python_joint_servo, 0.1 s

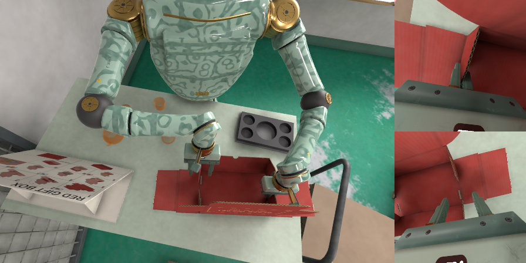R joints 91 19 -95 104 92 -104 128, 497 -39 100, 37 -4 -93, -12 -99 0, 56. L joints 61 32 -56 81 83 -103 64, 585 219 17, 21 -3 -98, -12 -99 0, 2. Torso joints 308. Base. Camera 660 -86 771, -43 7 -90, 8 100 4
right.servo_j([1.588, 0.323, -1.661, 1.816, 1.609, -1.810, 2.226])
right.gripper.move(0.056)
left.servo_j([1.058, 0.553, -0.980, 1.419, 1.447, -1.792, 1.113])
left.gripper.move(0.002)
torso.move(0.308)
base.move(0.000, 0.000, 0.000)

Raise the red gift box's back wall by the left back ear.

right.servo_j([1.528, 0.315, -1.687, 1.798, 1.527, -1.773, 2.220])
left.servo_j([1.062, 0.539, -0.986, 1.379, 1.461, -1.801, 1.099])
left.gripper.move(0.000)
